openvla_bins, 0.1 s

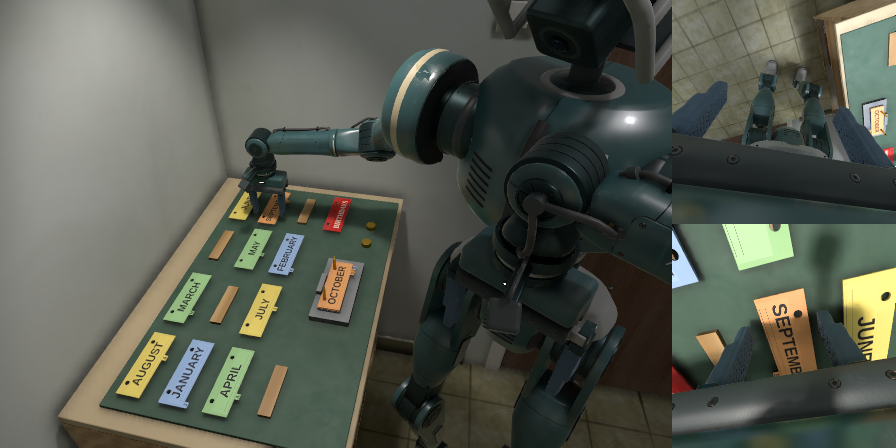R -185 -39 1341, 2 78 63, -97 -13 19, 66. L 173 127 509, 1 77 64, -71 -44 55, 110. Base. Camera 862, -2 -77 -64

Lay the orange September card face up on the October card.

128 131 130 128 128 128 142 128 128 128 128 128 128 255 128 128 128
